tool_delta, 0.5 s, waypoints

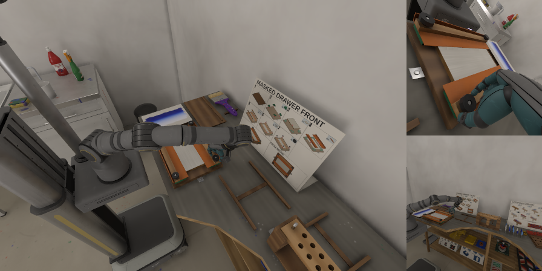R 22 641 505, 1 100 0, -76 0 65, 23, tips 13 14 105, 13 64 105, 5 36 62. Base. Camera 703, -4 71 71, 100 5 0

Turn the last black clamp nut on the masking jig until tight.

R500500503500500494499t500502500m500500500 B500500500
